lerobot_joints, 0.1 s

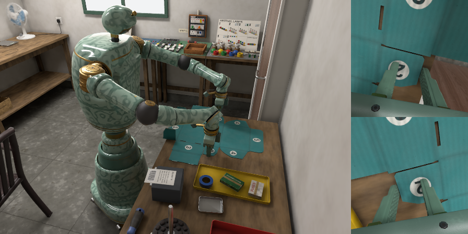R joints 87 26 -96 65 114 -86 66, 592 -179 14, 0 8 -100, 4 100 8, 36. L joints 78 21 -77 59 105 -98 65, 601 152 15, 0 -10 -99, 3 99 -10, 36. Torso joints 302. Base. Camera 664 -1121 794, -21 82 -53, 97 24 0
{"right_j1.pos": 86.7, "right_j2.pos": 26.0, "right_j3.pos": -96.1, "right_j4.pos": 64.7, "right_j5.pos": 113.6, "right_j6.pos": -85.7, "right_j7.pos": 65.8, "right_grip.pos": 33, "left_j1.pos": 77.6, "left_j2.pos": 20.5, "left_j3.pos": -76.8, "left_j4.pos": 59.1, "left_j5.pos": 104.9, "left_j6.pos": -97.5, "left_j7.pos": 64.5, "left_grip.pos": 33, "t1.pos": 301.8, "forward.pos": 0.0, "left.pos": 0.0, "turn_left.pos": 0.0}

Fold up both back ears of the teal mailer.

{"right_j1.pos": 86.9, "right_j2.pos": 25.8, "right_j3.pos": -95.7, "right_j4.pos": 64.7, "right_j5.pos": 114.3, "right_j6.pos": -85.8, "right_j7.pos": 65.8, "right_grip.pos": 32, "left_j1.pos": 77.8, "left_j2.pos": 20.5, "left_j3.pos": -76.5, "left_j4.pos": 59.3, "left_j5.pos": 105.6, "left_j6.pos": -97.6, "left_j7.pos": 64.5, "left_grip.pos": 32, "t1.pos": 301.4, "forward.pos": 0.1, "left.pos": 0.0, "turn_left.pos": 0.0}
